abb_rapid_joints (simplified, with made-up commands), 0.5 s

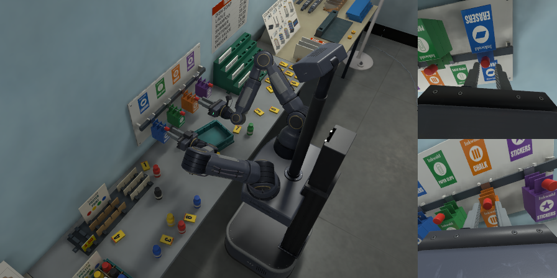R joints 3 54 29 123 13 -91 -30, 560 -65 242, 100 0 2, 1 -97 -24, 30. L joints 32 45 34 130 -7 -77 124, 561 199 240, 100 0 1, 0 97 24, 30. Torso joints 511. Base. Camera -203 1014 1533, 35 -53 -77, -83 -56 0
T_ROB_R: MoveAbsJ [3.2,54.4,29.3,123.4,12.6,-90.8,-30.3], v10, fine, tool0;
T_ROB_R: g_MoveTo 29.8;
T_ROB_L: MoveAbsJ [32.1,44.7,34.2,129.5,-6.6,-76.9,124.0], v10, fine, tool0;
T_ROB_L: g_MoveTo 29.8;
Set_torso [511.3];
Set_base [0.0,0.0,0.0];

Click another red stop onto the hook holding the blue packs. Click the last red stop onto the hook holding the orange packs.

T_ROB_R: MoveAbsJ [5.5,47.0,32.9,136.9,16.0,-97.0,-28.9], v150, fine, tool0;
T_ROB_L: MoveAbsJ [39.4,33.8,35.9,141.5,-8.6,-77.9,128.5], v150, fine, tool0;
Set_torso [512.2];
Set_base [0.0,0.1,0.0];
